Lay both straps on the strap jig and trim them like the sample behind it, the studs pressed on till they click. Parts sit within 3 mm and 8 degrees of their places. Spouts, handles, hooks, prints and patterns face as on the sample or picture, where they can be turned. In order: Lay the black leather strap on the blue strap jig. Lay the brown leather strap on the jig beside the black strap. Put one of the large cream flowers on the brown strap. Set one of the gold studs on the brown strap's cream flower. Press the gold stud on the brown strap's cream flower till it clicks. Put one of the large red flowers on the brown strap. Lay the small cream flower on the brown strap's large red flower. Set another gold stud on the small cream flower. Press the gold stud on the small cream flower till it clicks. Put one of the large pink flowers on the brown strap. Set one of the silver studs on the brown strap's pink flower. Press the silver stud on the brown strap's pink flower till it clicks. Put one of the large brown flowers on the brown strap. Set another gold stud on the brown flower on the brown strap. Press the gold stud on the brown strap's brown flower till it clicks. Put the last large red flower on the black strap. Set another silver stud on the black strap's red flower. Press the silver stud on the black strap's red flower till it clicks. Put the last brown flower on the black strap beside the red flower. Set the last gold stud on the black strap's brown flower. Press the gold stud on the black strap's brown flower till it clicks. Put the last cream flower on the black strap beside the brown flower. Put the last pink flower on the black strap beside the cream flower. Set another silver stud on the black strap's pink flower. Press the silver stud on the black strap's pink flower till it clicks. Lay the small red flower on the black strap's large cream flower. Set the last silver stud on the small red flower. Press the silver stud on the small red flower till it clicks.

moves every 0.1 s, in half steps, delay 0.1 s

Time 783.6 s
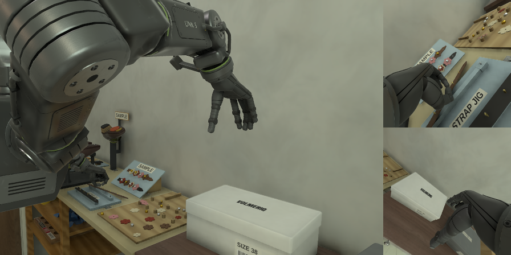C507 R520519404500600500573500568081t513490603i518589604m503590605r489590602l476588586e470489322 L401611571519598507413520455000t514469591i515453592m505463562r492466555l482467550e323530523

L511498512490470520500
L509498516489464523500t500502499
L510498517490464524500
L510498517489462525500
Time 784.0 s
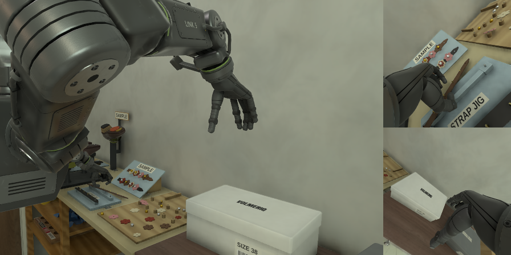C507 R520519404500600500573500568081t513490603i518589604m503590605r489590602l476588586e470489322 L402612572508600502419508442015t514480592i514442592m505463562r492466555l482467550e327530525

L512498516488464524500e545494524
L512498513488464524500
L512498513488464524500
L512500513486464525500
